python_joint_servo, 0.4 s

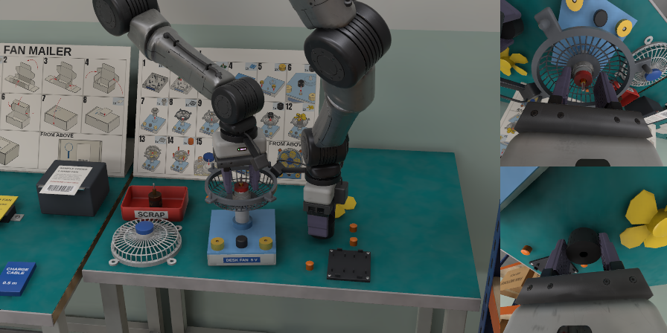R joints 27 26 -98 61 39 -39 -60, 295 -211 33, 0 0 -100, 82 58 0, 49. L joints 10 -4 -83 69 10 -74 -34, 165 -120 131, 0 0 -100, -91 41 0, 40. Torso joints 731. Base. Camera -536 -1152 873, 50 71 -49, 81 -59 -3
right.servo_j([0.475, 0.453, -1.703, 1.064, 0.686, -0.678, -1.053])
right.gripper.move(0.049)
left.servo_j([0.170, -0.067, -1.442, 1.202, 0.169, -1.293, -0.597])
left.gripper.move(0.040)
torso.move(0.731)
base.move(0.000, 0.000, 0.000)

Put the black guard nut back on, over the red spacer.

right.servo_j([0.566, 0.634, -1.751, 1.536, 0.578, -0.911, -1.050])
right.gripper.move(0.040)
left.servo_j([0.162, 0.003, -1.455, 1.399, 0.139, -1.378, -0.576])
left.gripper.move(0.036)
